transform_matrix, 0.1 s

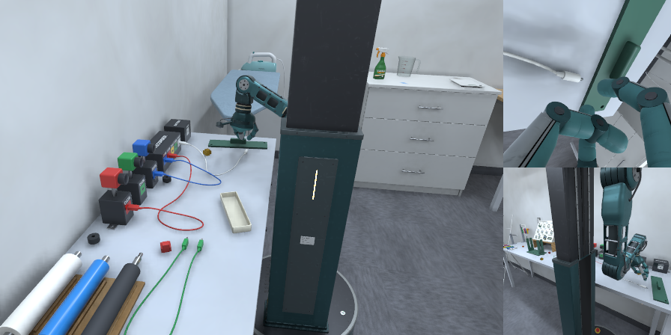R 196 263 69, 51 1 -86, 86 -11 50, 32, tips 0 30 106, 19 11 152, -18 11 153. Base. Camera -1115 120 596, 89 7 -45, 10 -99 4
matrix: 0.094 0.857 0.507 0.196 0.993 -0.115 0.010 0.263 0.067 0.503 -0.862 0.069; gripper: 0.032; thumb: 0.000 0.030 0.106; index: 0.019 0.011 0.152; middle: -0.018 0.011 0.153
base: 0.000 0.000 0.000

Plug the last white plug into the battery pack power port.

matrix: 0.094 0.860 0.501 0.197 0.995 -0.098 -0.017 0.256 0.034 0.501 -0.865 0.060; thumb: 0.000 0.029 0.107; index: 0.019 0.012 0.152
